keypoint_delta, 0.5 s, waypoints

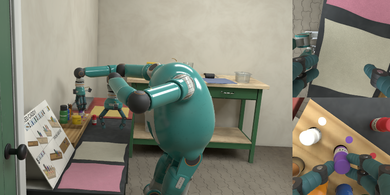R -407 564 2096, 3 100 -2, 62 -3 -79, 13, tips 0 -17 144, 12 16 146, -12 12 145. L -141 501 1555, -1 100 0, -98 -1 -21, 69, tips 0 44 145, 12 -42 146, -12 -42 146. Base. Camera 1461, 1 22 98, 100 -5 0

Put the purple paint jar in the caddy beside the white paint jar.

R500513500508500489492501510t500513495i500488495m500492497 L500500500496500499505500501t500501501i500500500m500500500
